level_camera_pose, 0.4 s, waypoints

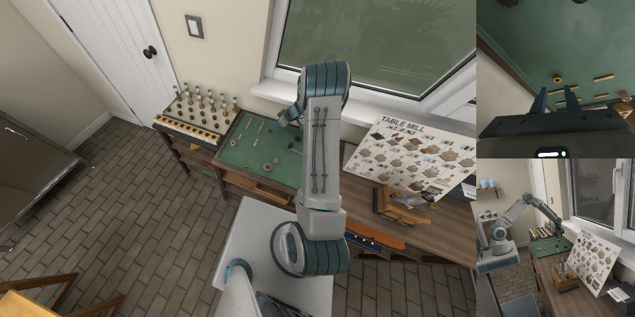R 212 685 615, -35 89 29, -63 0 -78, 33. Base. Camera 754, 0 87 50, 100 0 0
R553671404465589529437500422033 B500500500

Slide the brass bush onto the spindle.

R551676404464589529437500422042
